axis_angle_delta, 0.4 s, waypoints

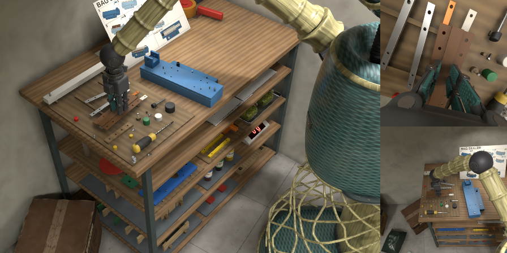R 842 -228 49, 0 0 -100, -80 60 0, 22. Base. Camera 601 1130 1276, -1 -71 -70, -100 1 0

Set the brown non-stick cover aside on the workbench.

position: -3.9 -3.2 6.7; rotation: 0.00 -0.02 -1.00 10.3; gripper: 1.6
